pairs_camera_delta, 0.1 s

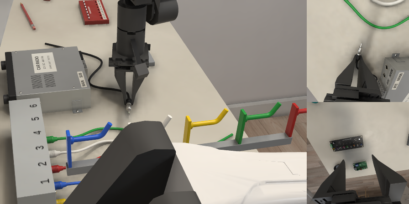R 145 272 500, -10 82 56, -27 -56 78, 75. L -51 -6 1061, -6 84 53, -100 -3 -7, 12. Camera 1415, 6 -82 -56

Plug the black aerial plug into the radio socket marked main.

L: position x=-2 y=-9 z=-2 rotation rx=-0.9 ry=+12.5 rz=+8.4 grip=-10
